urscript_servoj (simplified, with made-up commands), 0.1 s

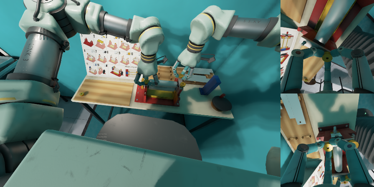R joints 108 31 -103 100 -107 101 70, 501 -140 149, 0 0 -100, -82 57 -1, 19, tips 0 -16 146, 19 3 146, -12 11 145. L joints 108 20 -102 111 -104 94 -55, 424 40 135, 0 0 -100, -41 -91 0, 18, tips 0 17 132, 14 -9 132, -15 -7 131. Torso joints 311. Base. Camera 98 13 514, 56 10 -83, 18 -98 0
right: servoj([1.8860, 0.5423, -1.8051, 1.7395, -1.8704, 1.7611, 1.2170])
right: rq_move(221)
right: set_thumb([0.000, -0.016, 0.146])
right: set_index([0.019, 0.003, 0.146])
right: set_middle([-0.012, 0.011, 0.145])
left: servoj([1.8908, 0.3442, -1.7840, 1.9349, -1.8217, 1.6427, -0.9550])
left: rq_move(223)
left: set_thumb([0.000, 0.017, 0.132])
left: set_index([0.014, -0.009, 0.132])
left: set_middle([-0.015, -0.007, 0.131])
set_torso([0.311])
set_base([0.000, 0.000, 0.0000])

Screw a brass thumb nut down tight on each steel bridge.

right: servoj([1.8755, 0.5513, -1.7866, 1.7450, -1.8781, 1.7725, 1.3705])
right: rq_move(250)
right: set_thumb([0.000, 0.005, 0.134])
right: set_index([-0.017, -0.004, 0.123])
right: set_middle([0.011, -0.008, 0.127])
left: servoj([1.8998, 0.3423, -1.7940, 1.9324, -1.8090, 1.6309, -1.1121])
left: rq_move(249)
left: set_thumb([0.000, 0.004, 0.123])
left: set_index([-0.003, 0.003, 0.117])
left: set_middle([0.004, 0.001, 0.117])
